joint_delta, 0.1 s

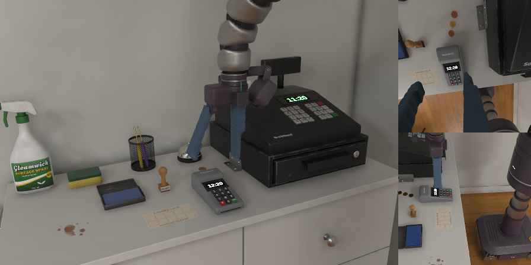R joints -31 16 13 17 -19 20 -160, 598 161 127, 1 1 -100, 0 -100 -1, 106. Torso joints 299. Camera -186 579 480, 88 -36 -32, -39 -92 -4

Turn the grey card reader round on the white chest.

done
